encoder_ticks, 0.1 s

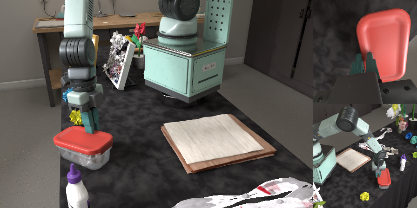R joints 10 55 27 105 -37 30 -69, 462 70 79, -3 8 -100, 95 31 0, 11. Camera 798 709 506, -61 -65 -45, -73 68 0
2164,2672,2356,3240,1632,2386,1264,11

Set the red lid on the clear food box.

2147,2667,2342,3247,1625,2373,1280,0
